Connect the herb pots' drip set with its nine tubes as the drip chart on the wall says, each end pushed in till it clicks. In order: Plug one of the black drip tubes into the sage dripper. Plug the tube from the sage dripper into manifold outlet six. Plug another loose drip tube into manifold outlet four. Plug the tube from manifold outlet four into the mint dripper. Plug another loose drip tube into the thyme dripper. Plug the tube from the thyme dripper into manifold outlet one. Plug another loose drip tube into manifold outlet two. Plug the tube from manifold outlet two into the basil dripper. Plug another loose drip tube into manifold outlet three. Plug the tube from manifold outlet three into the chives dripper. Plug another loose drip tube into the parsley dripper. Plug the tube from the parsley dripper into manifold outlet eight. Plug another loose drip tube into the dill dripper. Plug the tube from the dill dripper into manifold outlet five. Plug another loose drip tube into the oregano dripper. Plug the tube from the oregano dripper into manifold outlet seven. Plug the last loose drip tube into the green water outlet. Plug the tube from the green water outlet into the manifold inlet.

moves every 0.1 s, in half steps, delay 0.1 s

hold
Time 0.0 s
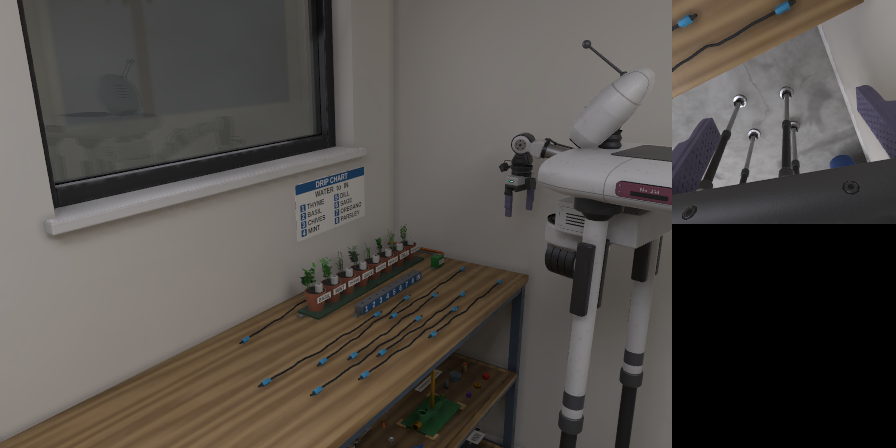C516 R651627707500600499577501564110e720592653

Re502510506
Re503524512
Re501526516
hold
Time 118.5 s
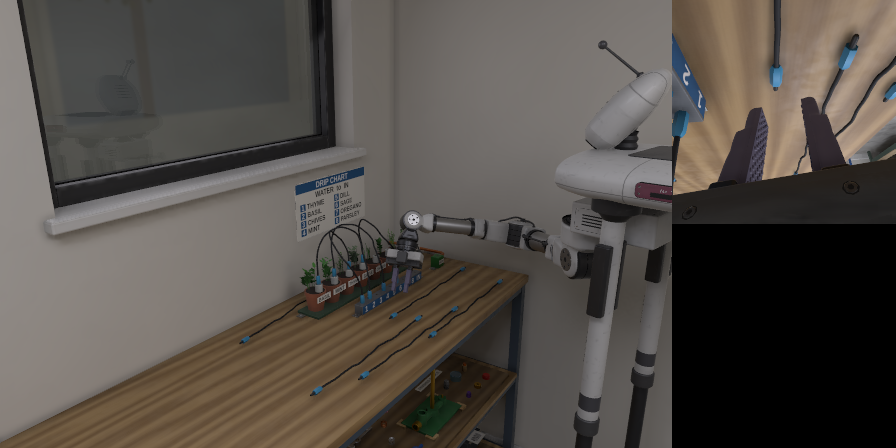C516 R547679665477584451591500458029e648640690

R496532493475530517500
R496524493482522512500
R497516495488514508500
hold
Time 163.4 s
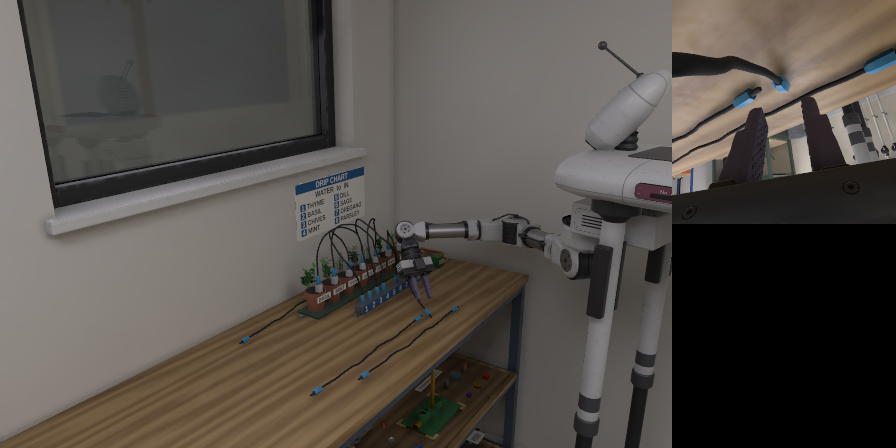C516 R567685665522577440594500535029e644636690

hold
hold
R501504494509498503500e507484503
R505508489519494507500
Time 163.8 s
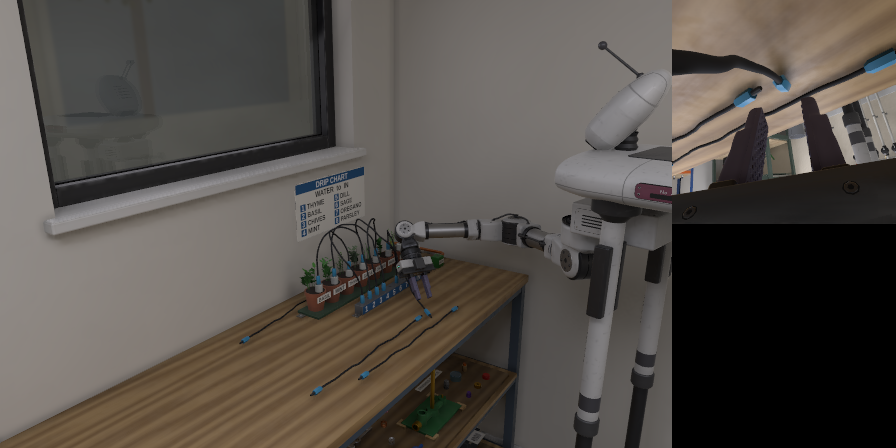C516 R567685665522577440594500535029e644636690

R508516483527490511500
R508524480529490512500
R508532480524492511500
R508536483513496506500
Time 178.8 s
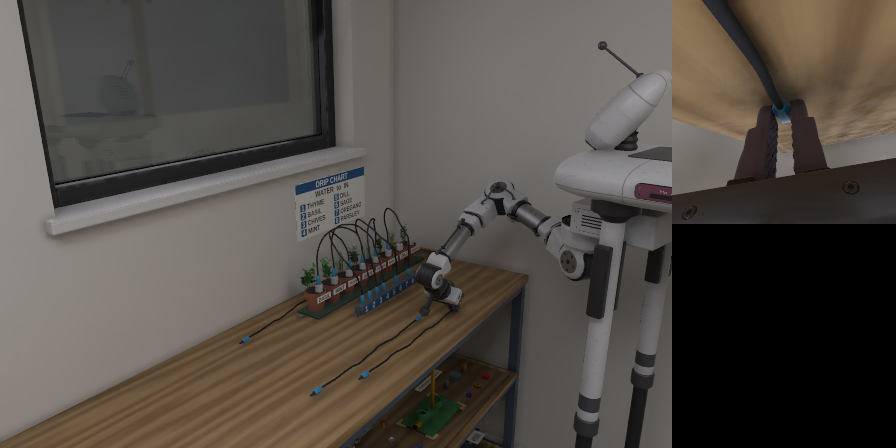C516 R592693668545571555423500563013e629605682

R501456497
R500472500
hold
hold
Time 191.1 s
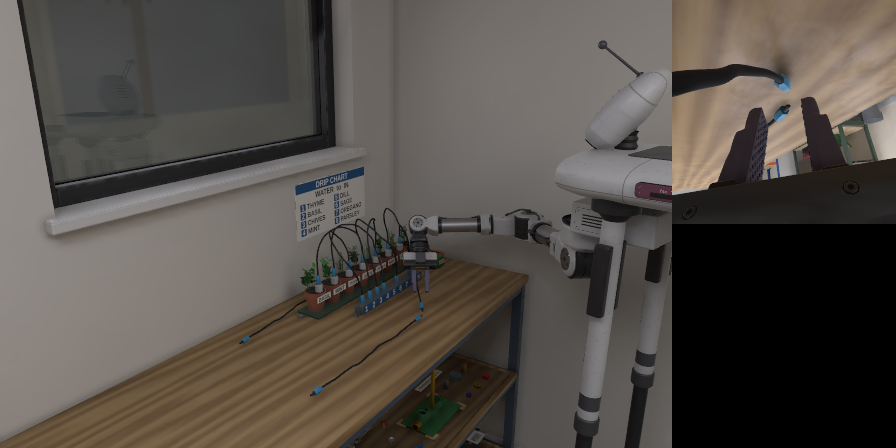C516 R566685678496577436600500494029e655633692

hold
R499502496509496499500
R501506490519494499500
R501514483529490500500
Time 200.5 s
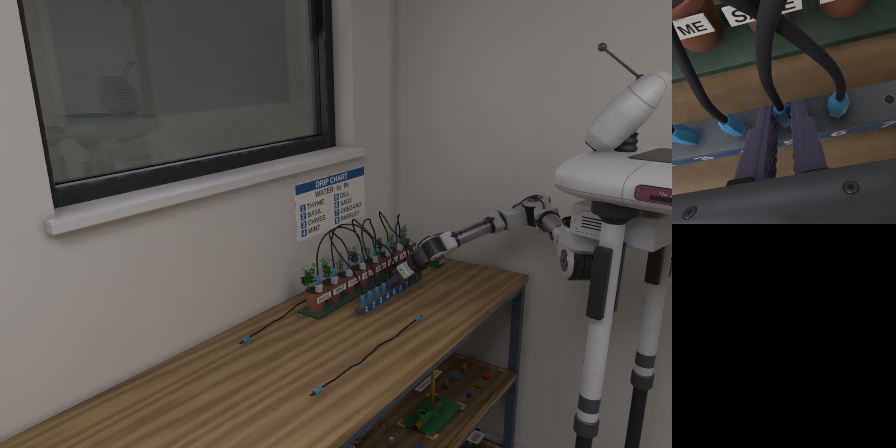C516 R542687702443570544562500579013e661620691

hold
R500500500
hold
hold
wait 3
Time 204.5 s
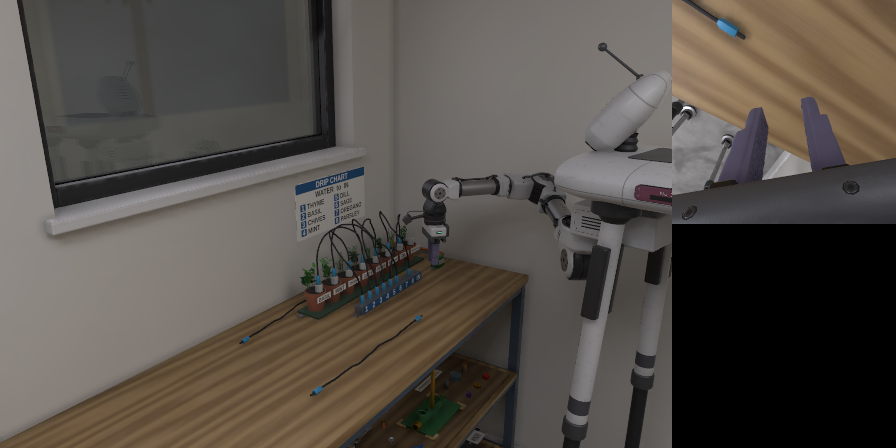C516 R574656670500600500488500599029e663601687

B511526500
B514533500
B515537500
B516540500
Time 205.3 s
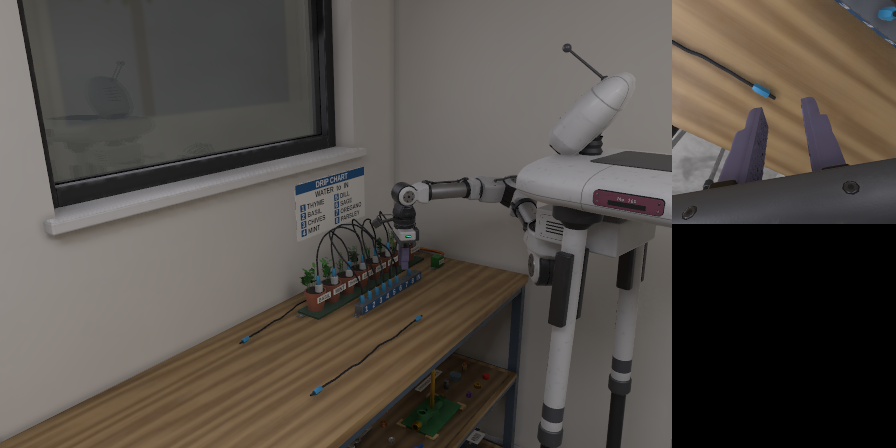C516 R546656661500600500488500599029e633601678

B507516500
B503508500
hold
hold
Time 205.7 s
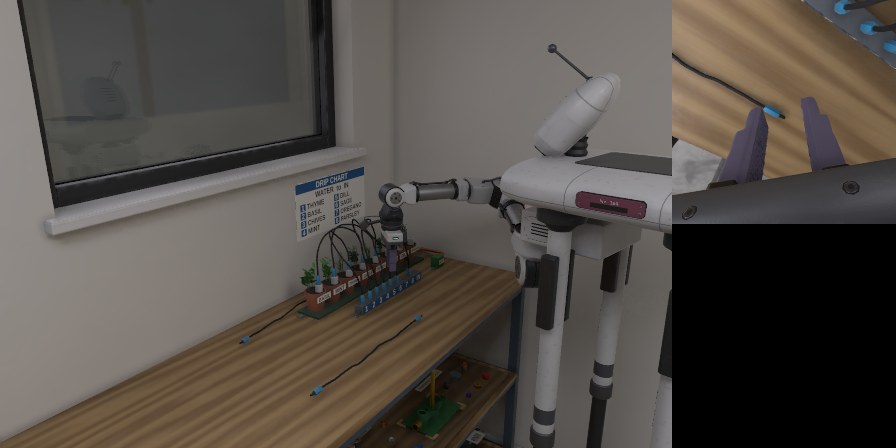C516 R540656659500600500488500599029e629601677

hold
hold
hold
hold
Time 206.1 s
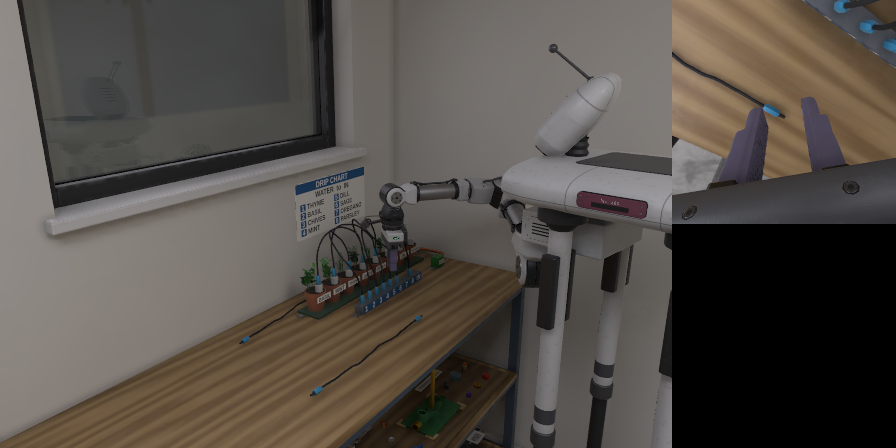C516 R540656659500600500488500599029e629601677

R502504496501496497500
R507510493502492492500
R514520486503484483500
R518528481504478478500
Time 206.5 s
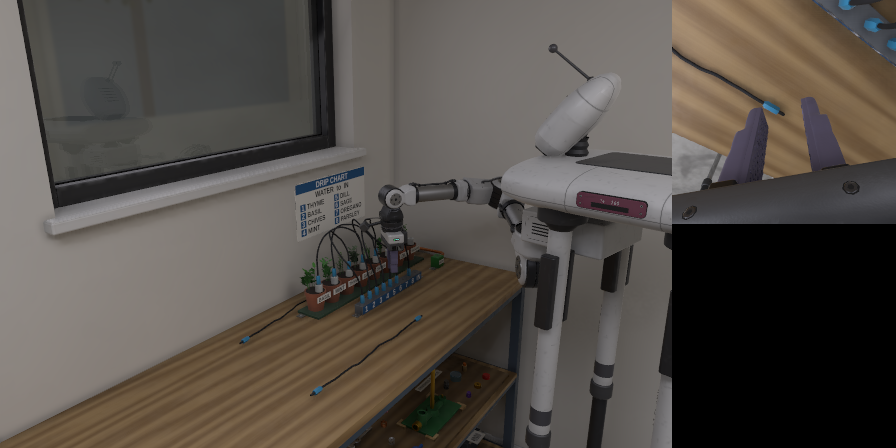C516 R541657658503600501484500599029e628601677

R523538473507470471500
R527542468511466466500
R530546466514462464500e437490489
R532548464516462463500e436490487
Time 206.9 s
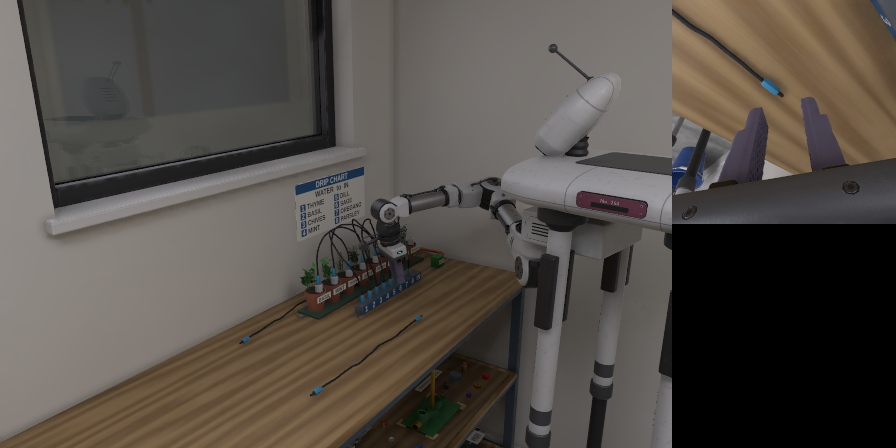C516 R546665653523597510463500593029e620601676

R531548467518462466500
R529548471521462467500
R527550479522462468500
R524552489523464470500
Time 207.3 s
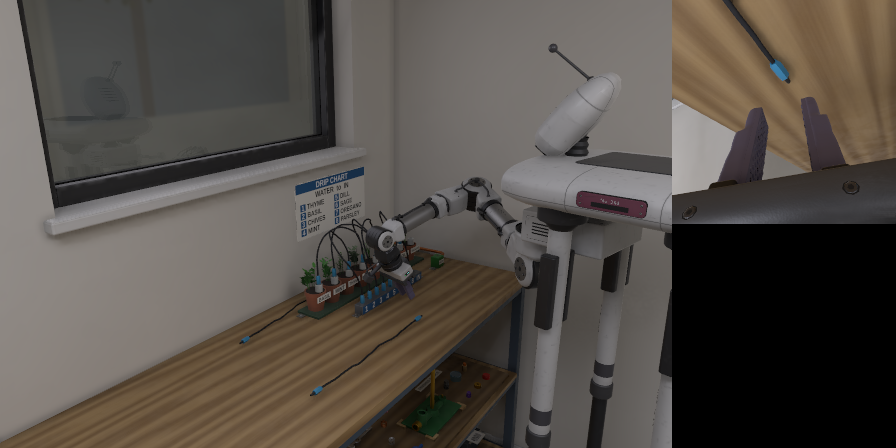C516 R552675646540586531439500579029e606600673

R518548498522468476500
R514540503519472482500e452508482
R509528506514480488500
R506518506509488492500
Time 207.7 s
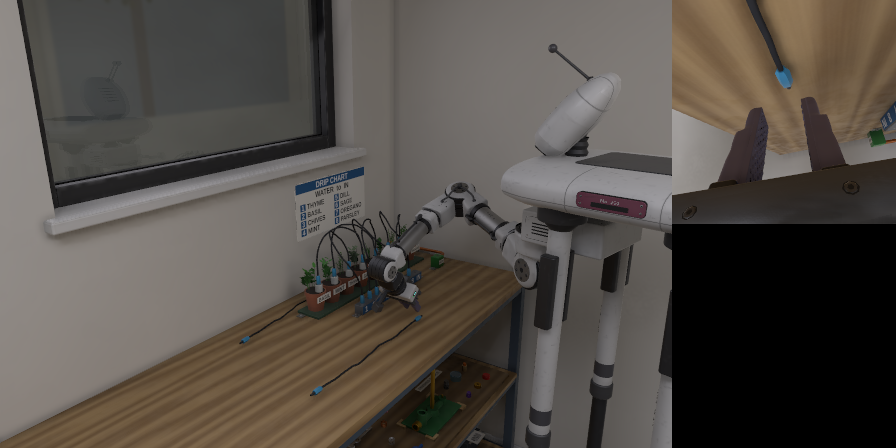C516 R556684646543574552423500564029e594603670

R502510503505494497500
R501504502
R500500500500500500500
hold
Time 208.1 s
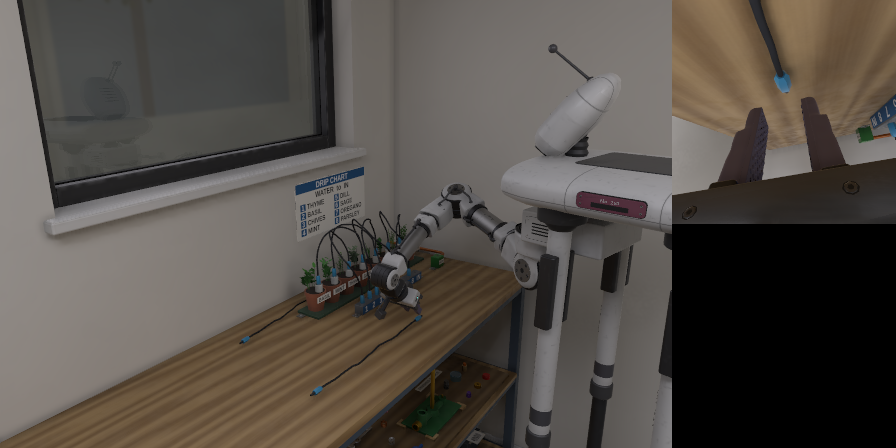C516 R557686647543571556421500561029e591604669

R500500500
R502504503
R506512508
R511524517500502500500
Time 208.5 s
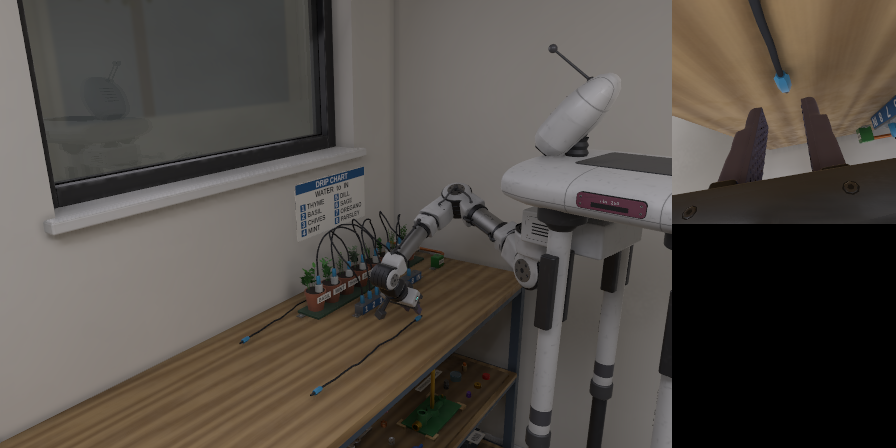C516 R557686647543571556421500561029e591604669

R516536523
R517540525500502500500
R513536520
R509526513
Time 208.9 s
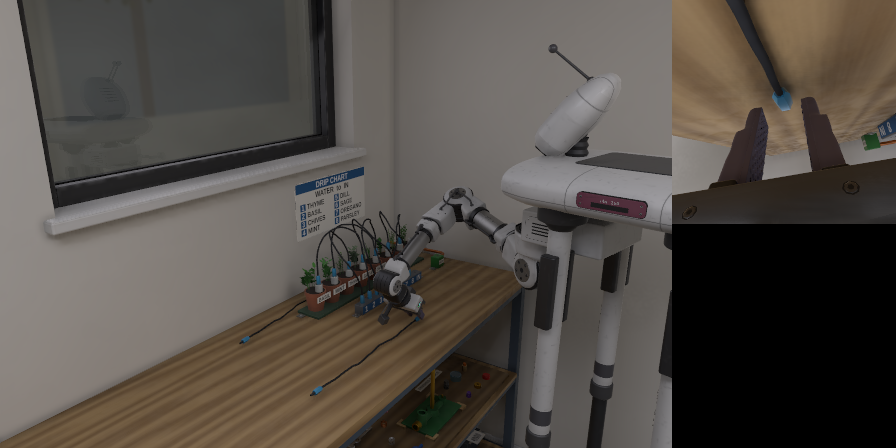C516 R560694652544571555422500562029e594608671

R504516507
R502508503
hold
hold
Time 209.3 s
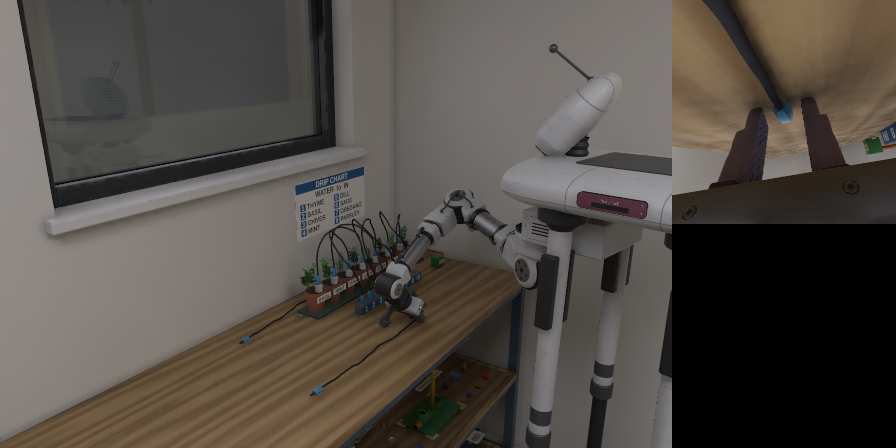C516 R560695652544571555422500562029e594609672

R501506502500500500471
hold
hold
hold
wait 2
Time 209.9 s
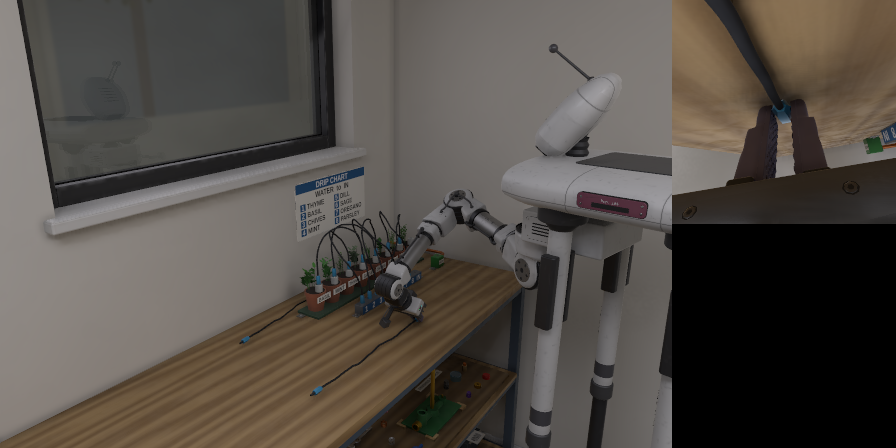C516 R561695652545570555422501562013e594609672

R501496504
R499480503e509478499
R501462502e512468497
R501454497e511466495
R500464500
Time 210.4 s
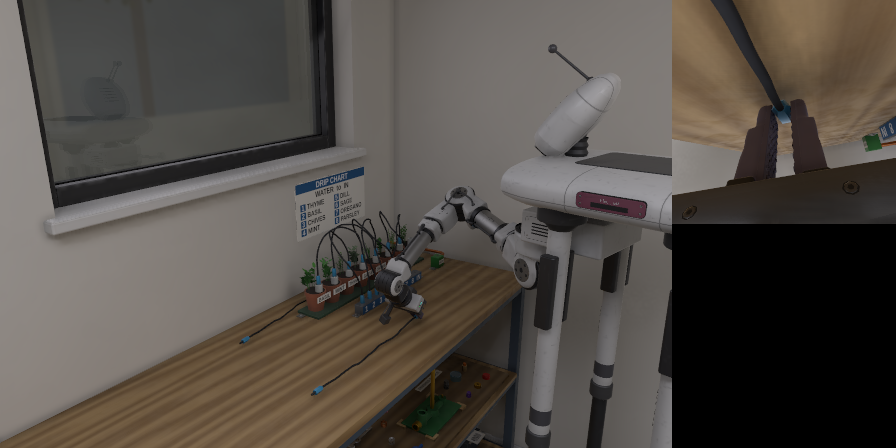C516 R561690653544571555422500562013e596605671

R498482501
hold
hold
R503488505497504502500
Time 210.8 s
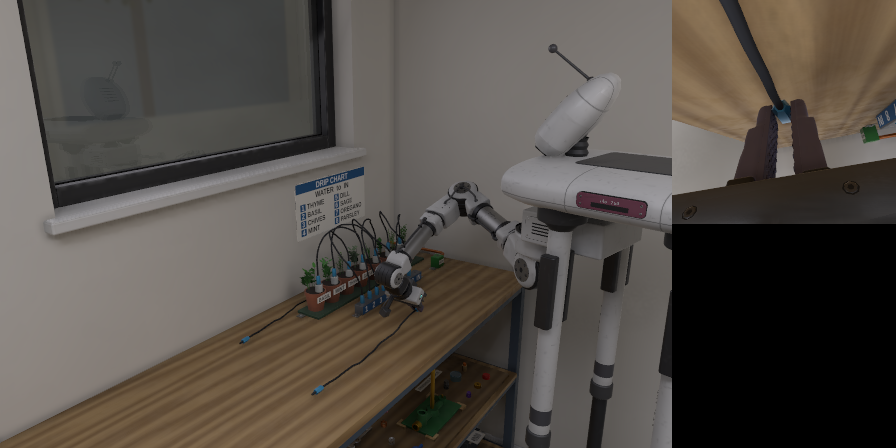C516 R561687653544571555422500562013e597603671

R506474513494510506500
R512456526488516511500
R520442537484522516500
R533436553478530522500
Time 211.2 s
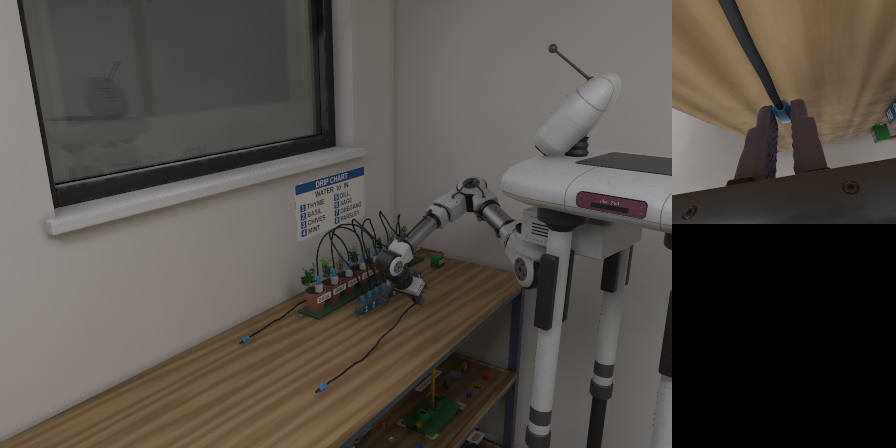C516 R563679657544577545428500570013e609598673

R546440565477536527500e644470507
R560454575478538529500e657482501
R572468582479538531500e660498492
R579482586481536532500e659516483
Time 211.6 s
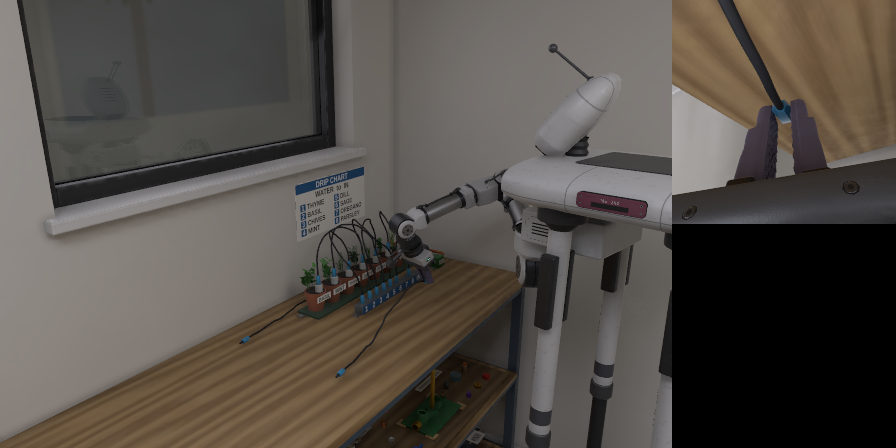C516 R574669672536591521449500586013e640595674

R582488590483536533500e651528474
R584490590486538533500e640534464
R584490590489538534500e628536458
R584490590493538536500e616542454
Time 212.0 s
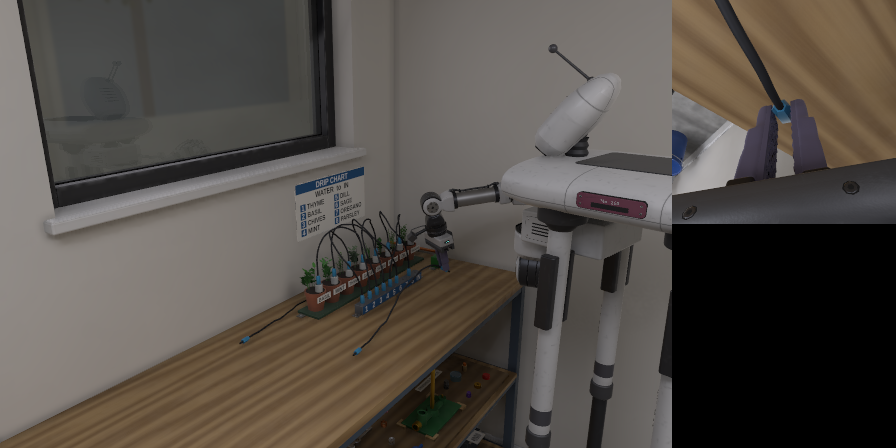C516 R588667688519598505470501595013e662599669

R584490590494538538500e603548453
R584490590496538537500e590548452
R584490590498538537500e577550453
R583490589503538537500e569546452
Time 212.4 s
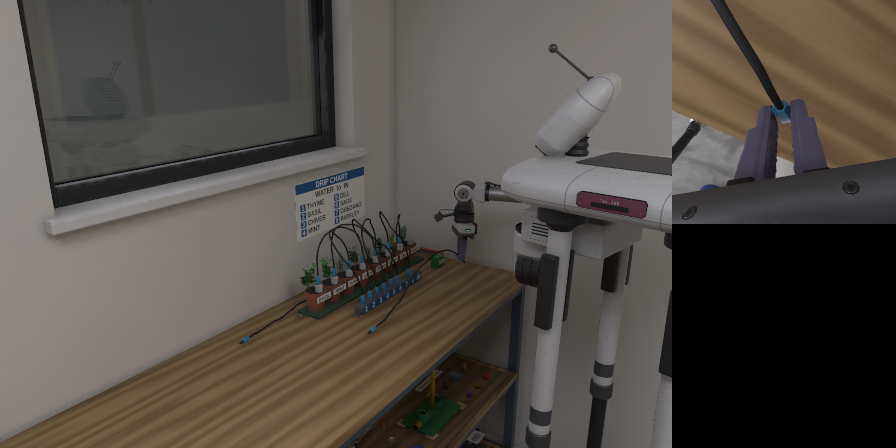C516 R605665706494600499496501600013e684608660

R582490590504538538500e556548458
R569490589506536537500e541546468
R548492590508538538500
R516494593512538535500
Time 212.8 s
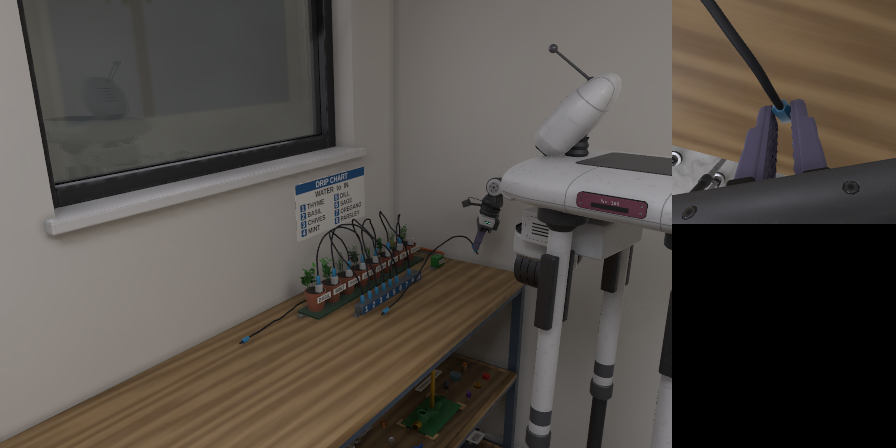C516 R620663724468595506522501597013e695618652

R488496597514540536500
R453498599518538534500e483540521
R431498599519538533500e472532531
R417500592518532527500
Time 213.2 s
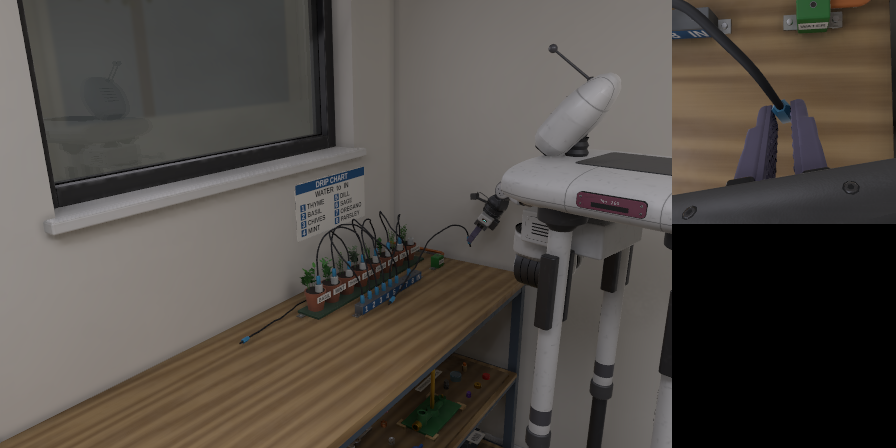C516 R617662744451583526548500588013e695628653

R414500587514526522500e449522546
R411500579510516515500
R412500573507508507500e425498557
R411500569505504504500e416490558
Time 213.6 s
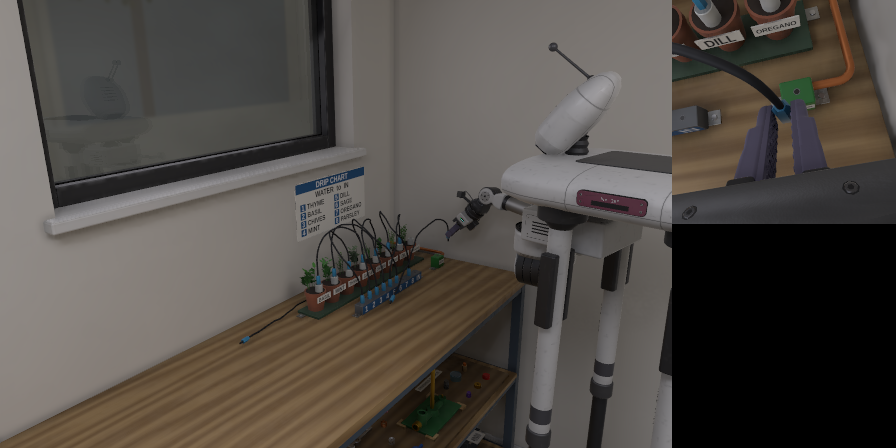C516 R600663761446573541561501579013e685632662

R409498566e406488558
R410498563e400490552
R411498562
R420498556
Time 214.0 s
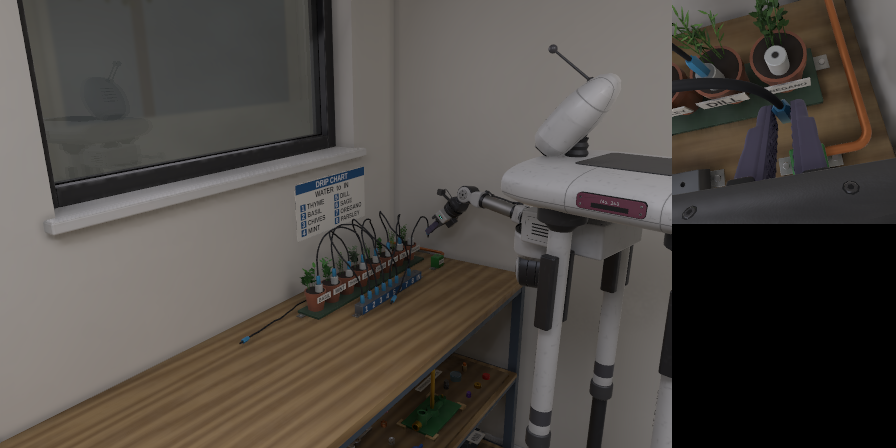C516 R583663774445572542562501578013e667631673

R430500547
R448498534
R465498523
R483498511
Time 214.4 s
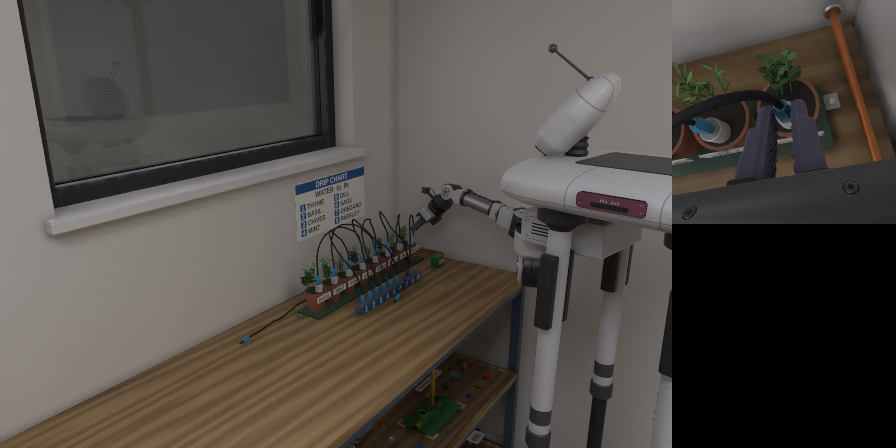C516 R572663783446572542562501578013e648630679

R492498503
hold
hold
hold
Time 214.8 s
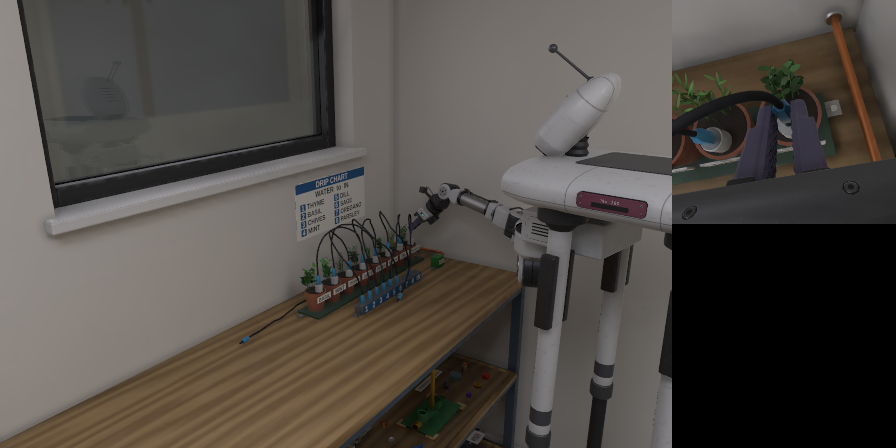C516 R570663784446572543562500578013e645630680

hold
hold
hold
R500502500
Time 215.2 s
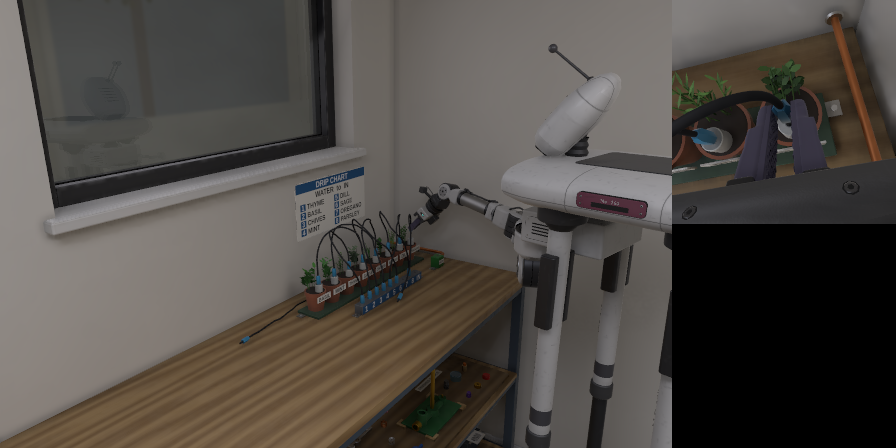C516 R570663784446572543562500578013e645630680

R500510500
R497522499
R497528499
R499526498
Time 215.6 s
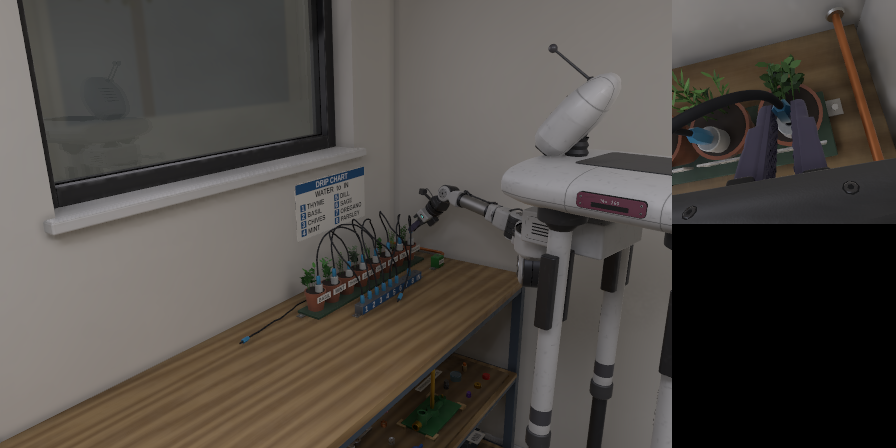C516 R570666784446572543562500578013e645631680

R500522500
R500522500
R500530500
R500534500
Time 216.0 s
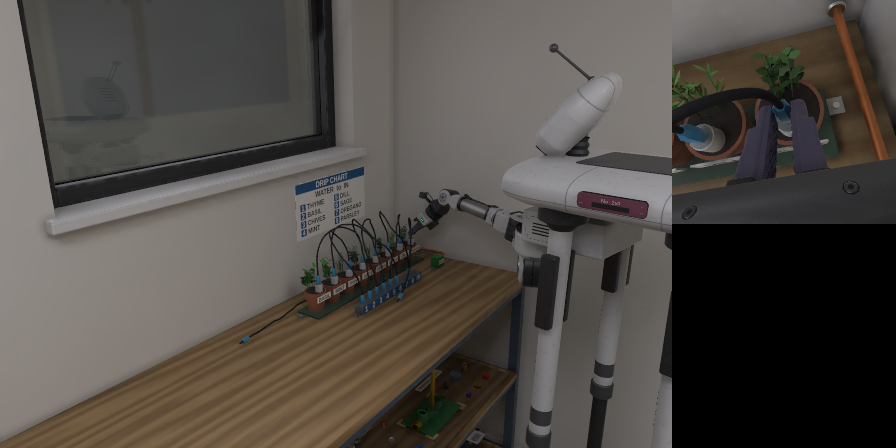C516 R570668784445571544562500578013e645633680

R498536501
R498542501
R498546501
R498550501
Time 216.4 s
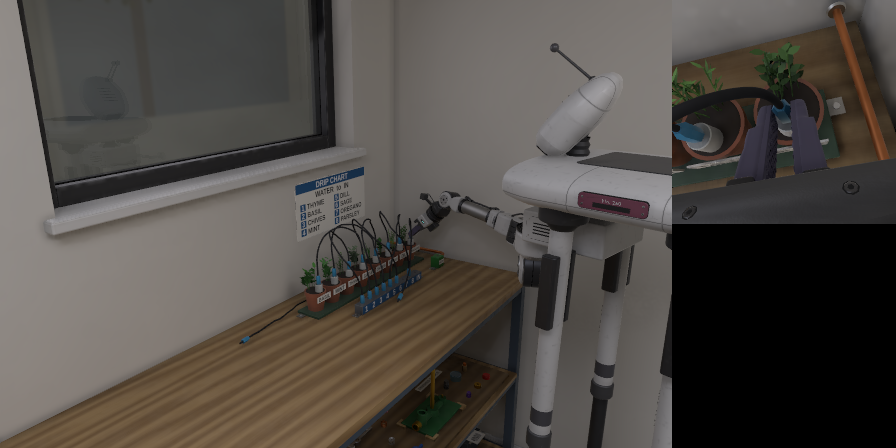C516 R570669784444570545562500578013e646635680

R498552501
R498554501
R498552501
R498552501
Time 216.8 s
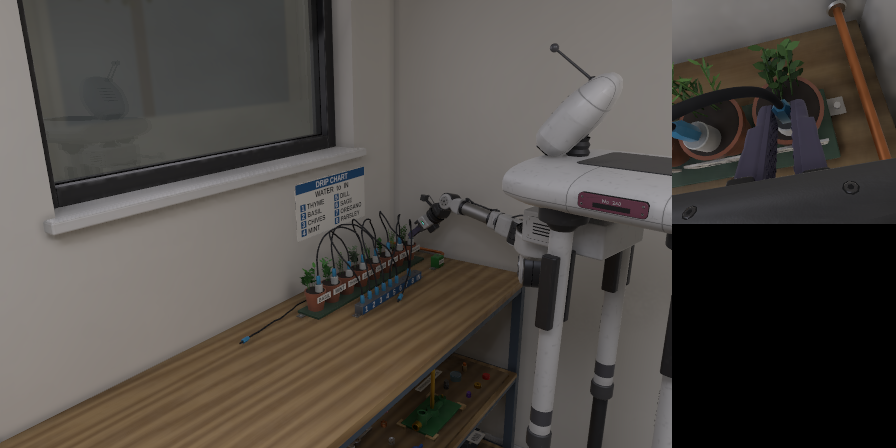C516 R570670784444569545562499578013e647636679

hold
R498554501
R498556501
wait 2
R498542501
R498526501
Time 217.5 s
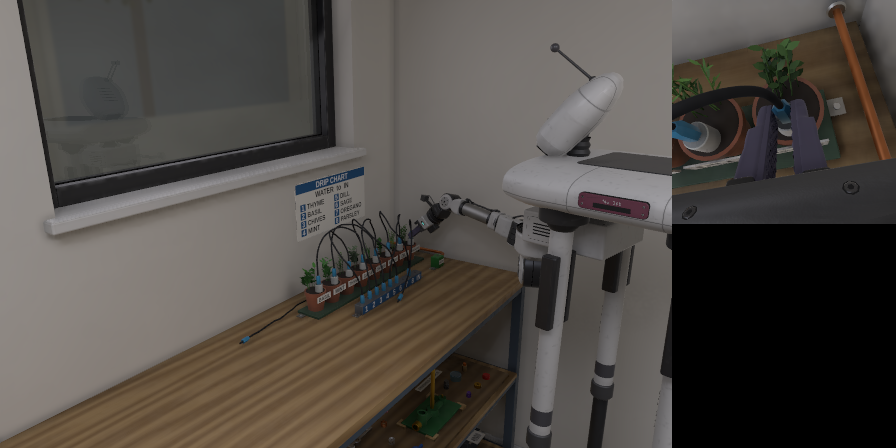C516 R570670784443569545562499578013e647637679

R498516501
R498508501
R498506501
hold
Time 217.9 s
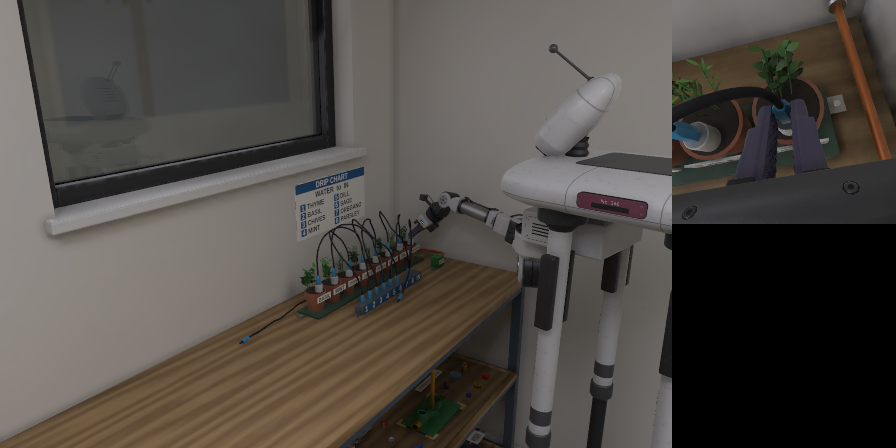C516 R570670784445571543562500579013e645635680

hold
R500502500
R500498500499500498500
R500494500
hold
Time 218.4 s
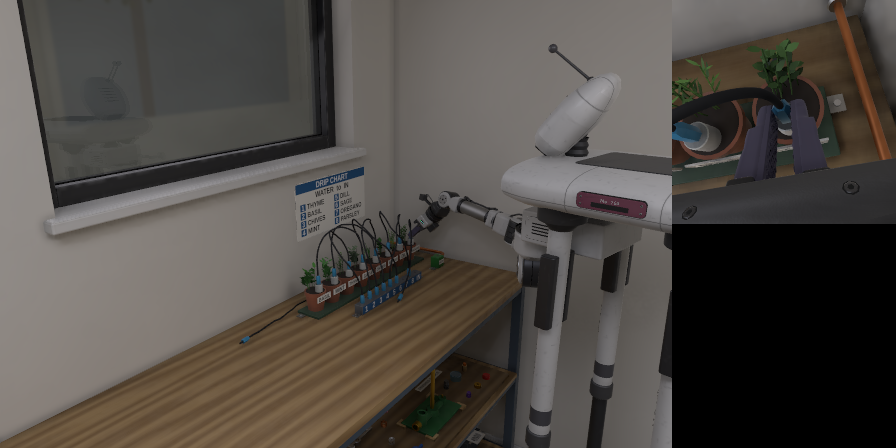C516 R570670784445572543562501579013e645635680

R498492501
hold
hold
R500498500500500500500
